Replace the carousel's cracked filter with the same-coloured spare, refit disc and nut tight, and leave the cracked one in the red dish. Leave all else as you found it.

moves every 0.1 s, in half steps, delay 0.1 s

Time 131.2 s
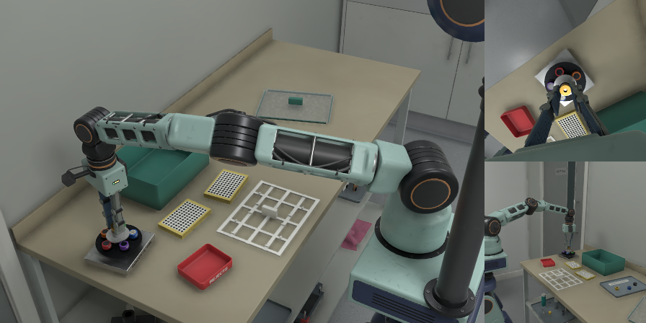C535 R417730515500600500425500567024e494646475

R500500500500382500500
R500500500500382500500
R498500501502382499500e504496505
R498500501502382499500
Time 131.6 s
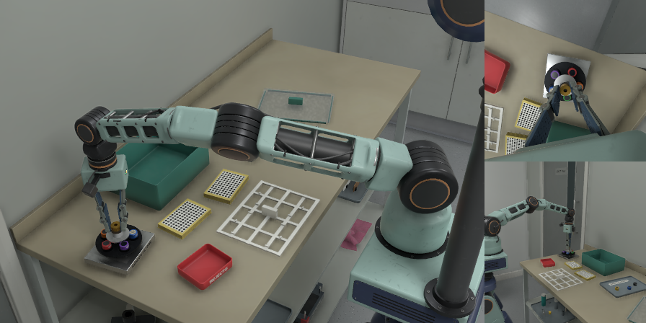C535 R418730514500600500404500472024e495643477

R498500501502382499500
R498500501500382500500
R497500500500382500500
R497500500502380499500e501500507
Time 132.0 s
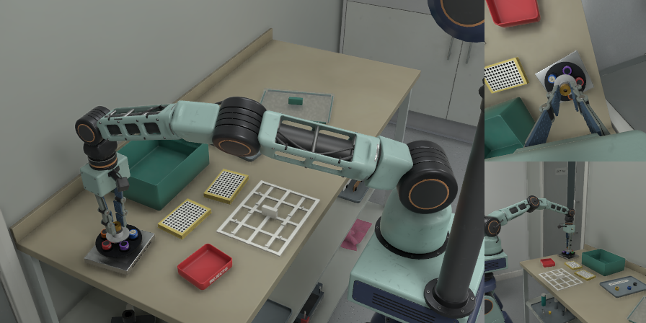C535 R418730515500600500461500408024e496641479

R497500500502380499500
R497500500500384500500
R496500498500382500500
R496500498501382502500
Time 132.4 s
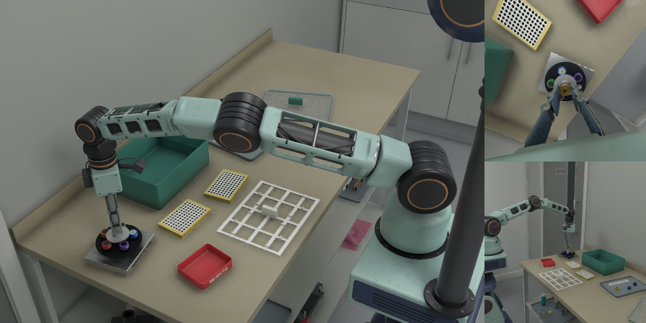C535 R418730515500600500538500407024e496641481

R497500497500382500500
R497500497500382500500
R497500497500382500500e504494507
R497500497500382500500
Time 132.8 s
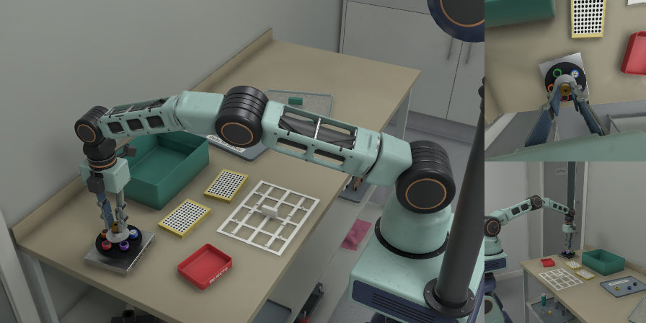C535 R418730515500600500596500472024e497640484

R499500496500382500500
R499500496500382500500
R499500496499390498500
R499500496499430498500
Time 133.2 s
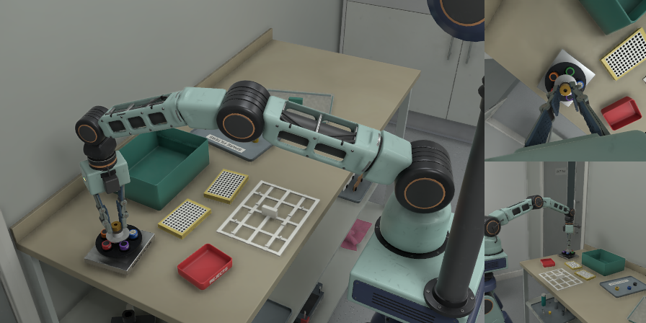C535 R417730515500600501582500557024e498638487

hold
hold
R500500497500500500500
hold
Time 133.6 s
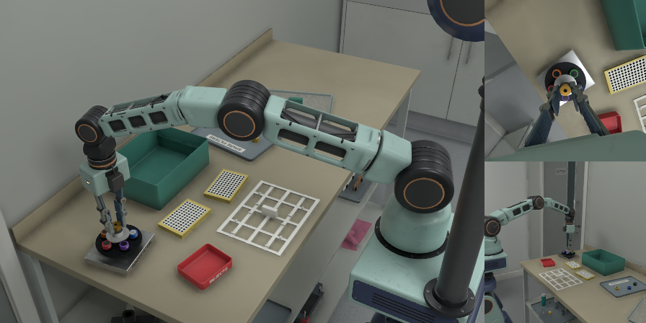C535 R417730515500600500569500573024e498639489

hold
R500500497500502500510
R500500497500502500508
R500500497
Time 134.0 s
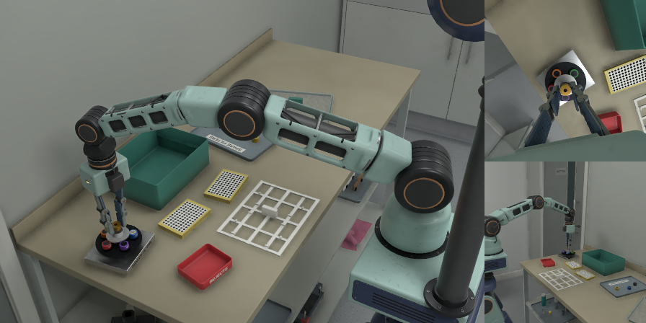C535 R417730515500600500569500572029e498638488

hold
R500500500500508500500
R500500500500550500500
R500500500500594500500e494506484
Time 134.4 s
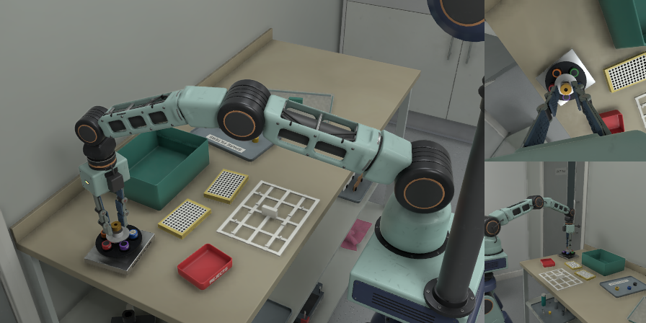C535 R417730514500600500574500567032e498638488

R501502502498614501500
R500500500498616501500
R501498502500618500500
R500500500500616500500
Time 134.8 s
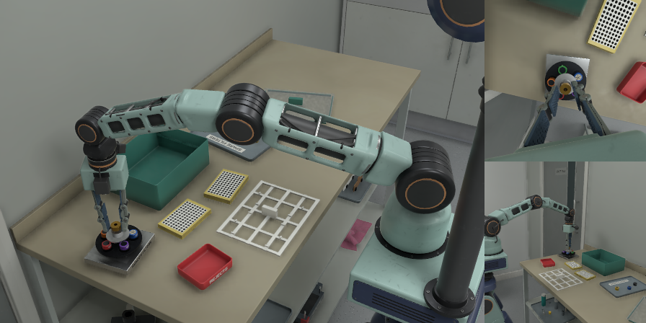C535 R417730515500600500597500477032e497639485

R500502500498620501500
R500500500498618501500e491510484
R500500500500618500500
R499500498500616500500
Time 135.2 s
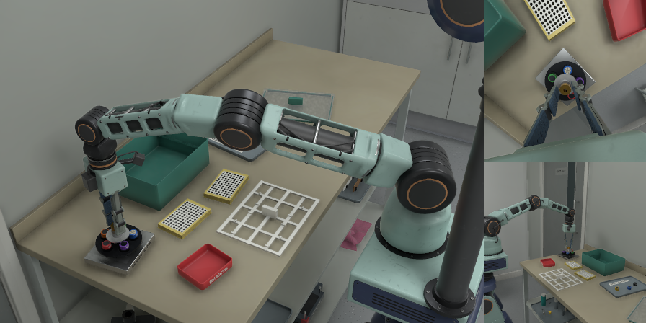C535 R417730515500600500553500415032e497640482

R501500502498620501500
R501500502498618501500
R500500500500616500500
R500500500500618500500
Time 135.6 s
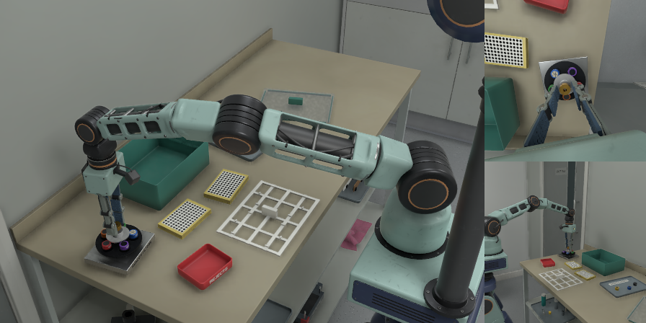C535 R417730515500600500466500406032e496641479

R500500500498618501500
R500500500498620501500e497510484
R500500500500620500500
R499500498500618500500
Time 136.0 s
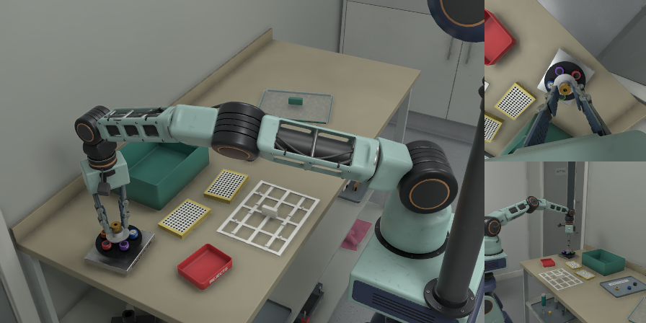C535 R418730515500600500405500469032e495643477

R500500500498616501500
R501500502498618501500
R500500500500618500500
R499500498500608500487
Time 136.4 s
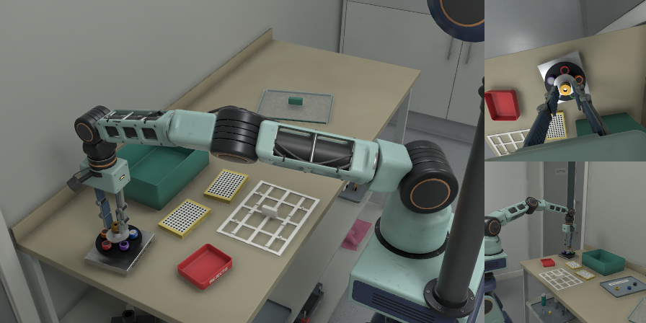C535 R417730515500600499416500554032e495645475

R500500500501570502500
R500500500
R500500500500502500500
hold
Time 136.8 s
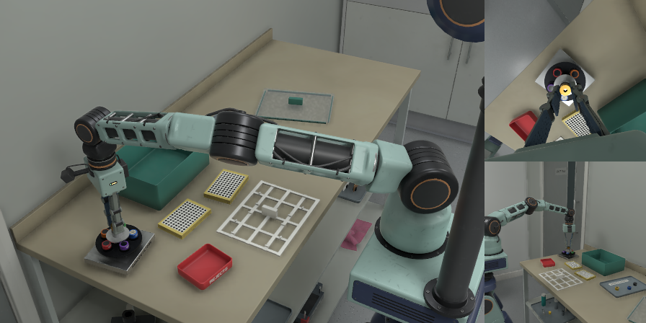C535 R417730515500600500445500584023e494645474

R500500500500500500494
R500500500500492500500
R500500500500450500500e499502498
R500500500500406500500
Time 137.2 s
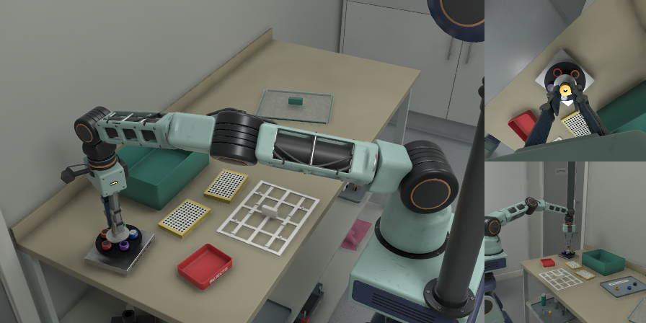C535 R417730515500600500439500579023e494645474

R500500500502386499500
R500500500502382499500
R500500500502382499500
R498500501500382497500
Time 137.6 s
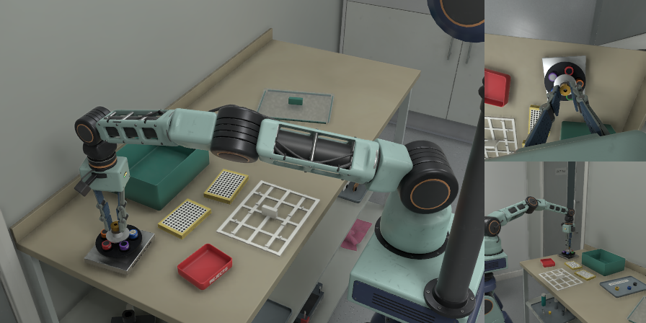C535 R418730515499600500400499506023e495644475

R498500501500382497500
R498498501500382500500e501494510
R497498500500384500500
R497498500502380499500
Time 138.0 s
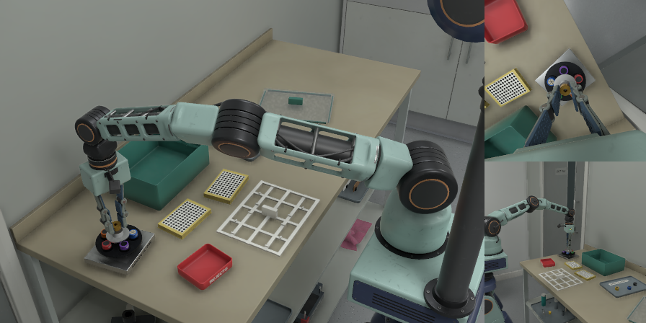C535 R418730515500600500433500426023e495642478

R497498500500382500500
R497498500500382500500
R497500500502382499500
R496500498500380500500e504498507
